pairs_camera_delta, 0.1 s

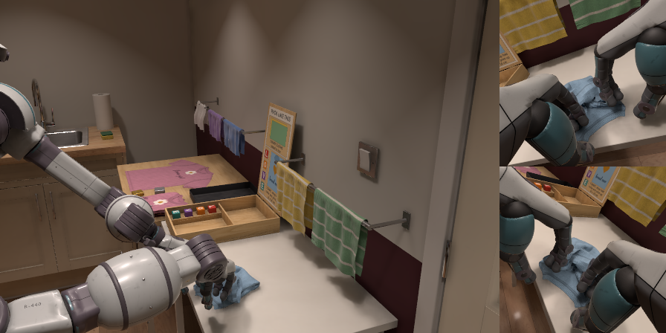R -97 357 1150, -14 89 44, 47 -33 82, 31, tips 21 32 153, 30 83 154, 6 83 154. L -165 340 1217, 18 97 18, -84 24 -49, 30, tips 21 -32 153, 30 -84 155, 6 -83 155. Base. Camera 1543, -1 -95 -31

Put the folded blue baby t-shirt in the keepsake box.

R: position x=-3 y=-7 z=-9 rotation rx=+0.0 ry=-0.1 rz=+0.1 grip=-1 thumb thumb_x=+0 thumb_y=+0 thumb_z=+0 index index_x=+0 index_y=+0 index_z=+0 middle middle_x=+0 middle_y=+0 middle_z=+1 | L: position x=-6 y=-7 z=-7 rotation rx=+0.0 ry=+0.0 rz=+0.1 thumb thumb_x=+0 thumb_y=+1 thumb_z=+0 index index_x=+0 index_y=+0 index_z=+0 middle middle_x=+0 middle_y=+0 middle_z=+0 | base forward=+0 left=+0 turn_left=+0.0
